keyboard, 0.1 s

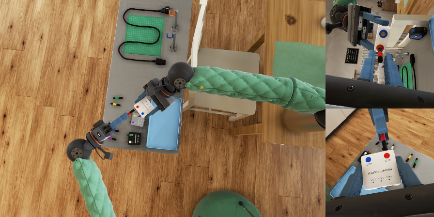R -77 807 124, -64 66 -40, -61 -11 79, 57. L -148 809 91, 79 3 61, -10 99 9, 17. Camera 1028, -1 99 15, 100 1 0

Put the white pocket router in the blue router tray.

R> x10 L> k9 l7
